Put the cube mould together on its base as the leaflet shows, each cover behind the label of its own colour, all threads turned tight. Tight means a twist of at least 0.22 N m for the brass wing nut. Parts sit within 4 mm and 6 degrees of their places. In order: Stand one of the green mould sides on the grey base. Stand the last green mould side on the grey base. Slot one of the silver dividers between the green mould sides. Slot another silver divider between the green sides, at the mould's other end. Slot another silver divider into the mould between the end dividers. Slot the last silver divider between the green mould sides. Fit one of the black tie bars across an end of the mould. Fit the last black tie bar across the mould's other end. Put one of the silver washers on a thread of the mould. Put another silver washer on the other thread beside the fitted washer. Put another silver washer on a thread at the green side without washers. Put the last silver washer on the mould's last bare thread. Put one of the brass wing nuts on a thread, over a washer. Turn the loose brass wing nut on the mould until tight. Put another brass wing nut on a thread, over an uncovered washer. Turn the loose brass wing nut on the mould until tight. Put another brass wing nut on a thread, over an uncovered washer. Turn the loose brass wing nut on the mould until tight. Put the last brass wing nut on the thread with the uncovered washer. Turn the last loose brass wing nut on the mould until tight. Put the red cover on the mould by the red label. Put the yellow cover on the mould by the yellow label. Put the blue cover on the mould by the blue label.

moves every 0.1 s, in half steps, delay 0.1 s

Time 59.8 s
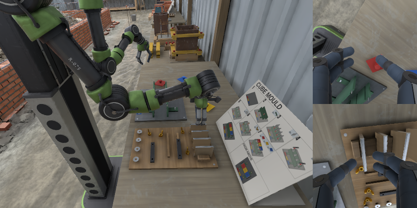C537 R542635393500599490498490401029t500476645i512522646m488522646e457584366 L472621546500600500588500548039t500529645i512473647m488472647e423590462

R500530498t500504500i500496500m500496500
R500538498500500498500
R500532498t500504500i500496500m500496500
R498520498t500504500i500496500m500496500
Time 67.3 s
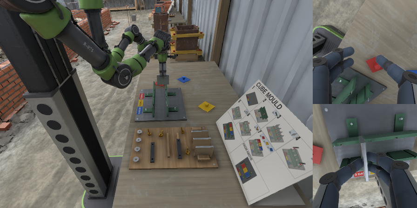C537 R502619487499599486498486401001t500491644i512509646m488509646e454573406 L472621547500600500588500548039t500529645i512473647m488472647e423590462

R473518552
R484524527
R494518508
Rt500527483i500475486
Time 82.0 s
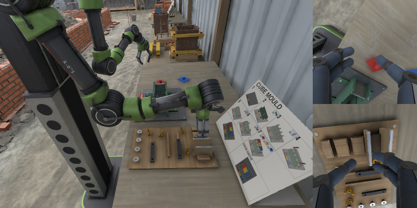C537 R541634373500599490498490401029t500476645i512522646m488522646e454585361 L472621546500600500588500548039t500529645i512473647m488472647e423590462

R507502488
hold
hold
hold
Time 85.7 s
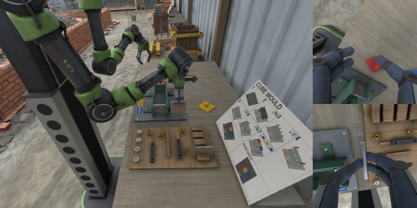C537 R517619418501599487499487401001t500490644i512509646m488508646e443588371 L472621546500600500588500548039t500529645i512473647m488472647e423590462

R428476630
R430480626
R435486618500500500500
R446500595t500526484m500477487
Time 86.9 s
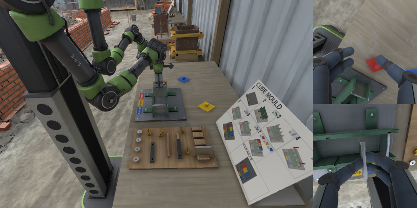C537 R498622455501599487500487401001t500490644i512509646m488508646e442586381 L472621546500600500588500548039t500529645i512473647m488472647e423590462

R498520500498500498500
R498540498
R498558498
R498570496
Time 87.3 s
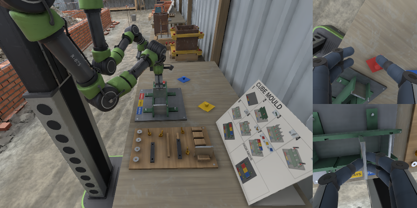C537 R498627455502599486500486401001t500490644i512509646m488508646e441586381 L472621547500600500588500548039t500529645i512473647m488472647e423590462

R496574498
R496560498
R498544498
R498522498
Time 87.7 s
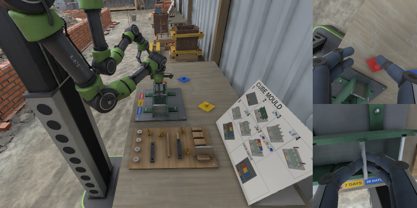C537 R498639455502599486500486401001t500490644i512509646m488508646e440587379 L472621547500600500588500548039t500529645i512473647m488472647e423590462

hold
hold
hold
Rt500520489i500482491m500482490
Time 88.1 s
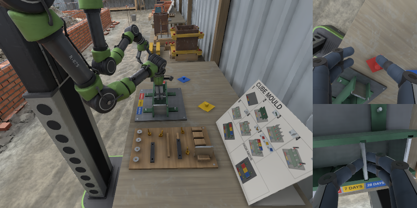C537 R498641455502599486500486401001t500490644i512509646m488508646e440587379 L472621546500600500588500548039t500529645i512473647m488472647e423590462

Rt500507497i500493497m500493497
R498500496t500499500i500501500m500501500
R498494496t500498500i500502500m500502500
R498474496t500497500i500503500m500503500
R500450492t500496500i500504500m500504500
R507442480t500489501i500511500m500511500
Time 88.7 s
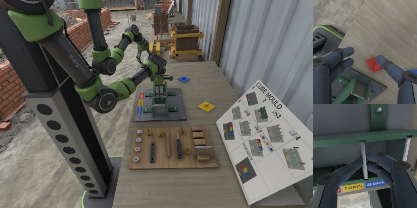C537 R498640455502599486500486401007t500487644i512511646m488511646e440587379 L472621547500600500588500548039t500529645i512473647m488472647e423590462

R514450461t500491501
R528466430500500502500t500493501
R542478400
R553490375
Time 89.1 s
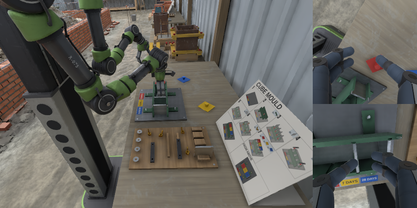C537 R500631449502599487500487401026t500478645i512521646m488521646e440587377 L472621547500600500588500548039t500529645i512473647m488472647e423590462

R560498363502500500500
R560504357
R562506357
R560506357500502500500
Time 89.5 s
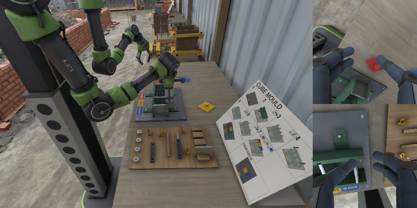C537 R513630423501599488500488401028t500477645i512522646m488522646e439589368 L472621546500600500588500548039t500529645i512473647m488472647e423590462

R562506359
R562506359
R564506360500500500500
R562506357
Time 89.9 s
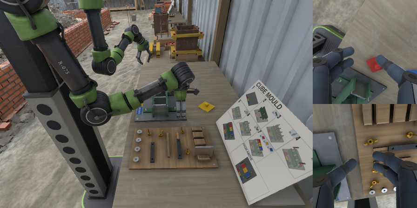C537 R524631397501599489499489401028t500477645i512522646m488522646e442588364 L472621546500600500588500548039t500529645i512473647m488472647e423590462

R562506357500500500500
R560508361500502500500
R558510369
R546512393
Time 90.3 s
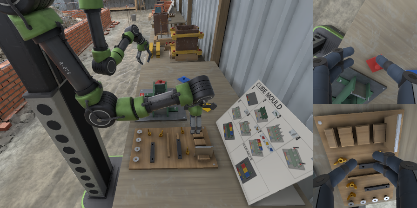C537 R535633375500599490499490401028t500477645i512522646m488522646e449587361 L472621546500600500588500548039t500529645i512473647m488472647e423590462

R533510422
R516506459
hold
hold
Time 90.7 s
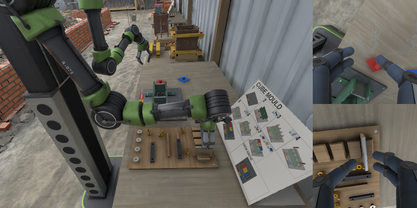C537 R542635359500599490498490401028t500477645i512522646m488522646e456584357 L472621546500600500588500548039t500529645i512473647m488472647e423590462

R498500500500500500500
hold
hold
R498516500t500503500i500496500m500497500
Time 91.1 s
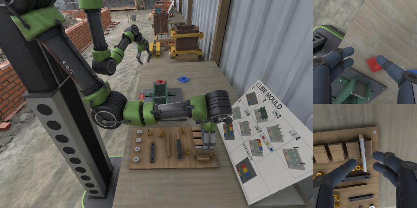C537 R542635359500599490498490401028t500477645i512522646m488522646e456584357 L472621546500600500588500548039t500529645i512473647m488472647e423590462

R498532500t500504500m500496500
R498538500i500496500
R498532500t500504500i500496500m500496500
R498520500t500504500i500496500m500496500
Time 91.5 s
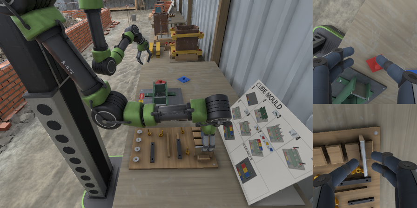C537 R542640359500599490498490401021t500480645i512519646m488519646e456584357 L472621546500600500588500548039t500529645i512473647m488472647e423590462

Rt500504500i500496500m500496500
Rt500504500i500496500m500496500
Rt500504500i500496500m500496500
Rt500504500i500496500m500496500
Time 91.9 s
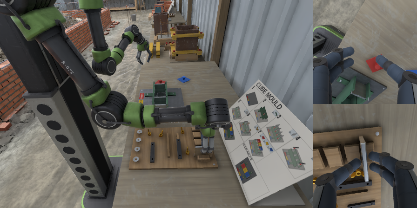C537 R542642359500599490498490401012t500485645i512514646m488514646e456585357 L472621546500600500588500548039t500529645i512473647m488472647e423590462

Rt500504500i500495500m500496500
Rt500504500i500495500m500496500
R498496500t500499500i500495500m500496500
R498490500t500505498i500496498m500496499
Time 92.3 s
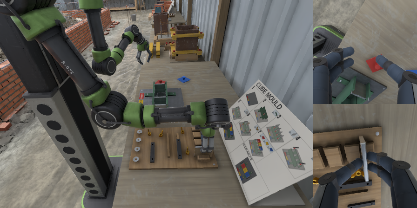C537 R542642360500599490498490401006t500488645i512511647m488511646e456585357 L472621546500600500588500548039t500529645i512473647m488472647e423590462

R498480500t500517491i500487494m500488494
R498460500t500529483i500480489m500481489
R498442498t500530481i500478488m500478488
R498426500i500477487m500478488
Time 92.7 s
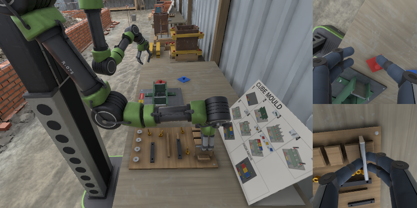C537 R542639360500599490498490401002t500490644i512509646m488509646e456585357 L472621546500600500588500548039t500529645i512473647m488472647e423590462

R498426500t500528483
R498448500
R498474500
hold
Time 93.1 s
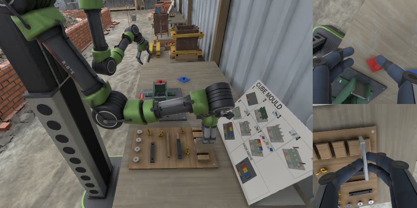C537 R542627360500599490498490401001t500491644i512509646m488509646e457584357 L472621546500600500588500548039t500529645i512473647m488472647e423590462

hold
hold
R484492535
R470486572
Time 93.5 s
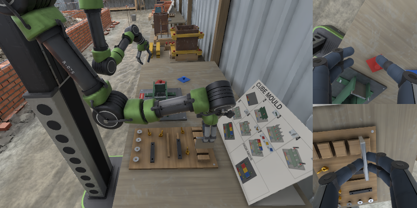C537 R542627360500599490498490401001t500491644i512509646m488509646e457584357 L472621546500600500588500548039t500529645i512473647m488472647e423590462

R455480610
R450478627498500498500
R446476637
R446476639
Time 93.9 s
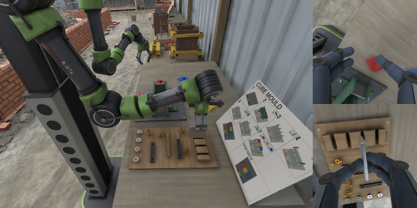C537 R535624379501599489498489401001t500491644i512509646m488509646e449587363 L472621546500600500588500548039t500529645i512473647m488472647e423590462

R446476639
R446478637
R446476637
R446476639500500500500t500527484m500477488
